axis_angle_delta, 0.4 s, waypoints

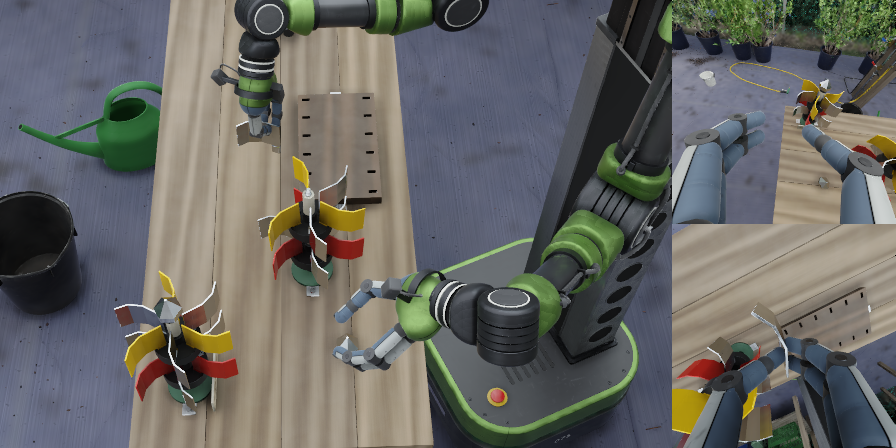R 539 -227 242, -12 -8 -99, -66 -74 13, 0, tips 0 -6 145, 12 8 146, -12 7 147. L 623 302 424, 78 -28 -56, -34 -94 0, 40, tips 0 29 145, 12 -28 147, -12 -28 147. Base. Camera 873 844 1543, -23 -52 -82, -91 41 -1

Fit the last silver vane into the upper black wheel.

right position: 2.0 9.3 1.0; rotation: 0.06 -0.03 -1.00 6.3; thumb: 0.0 2.5 -1.6; index: 0.0 -2.1 -1.1; middle: 0.0 -2.3 -1.2
left position: 0.0 0.0 0.0; gripper: 4.0; thumb: 0.0 -0.1 0.0; index: 0.0 0.0 0.0; middle: 0.0 0.1 0.0
base: 0.0 0.0 0.0
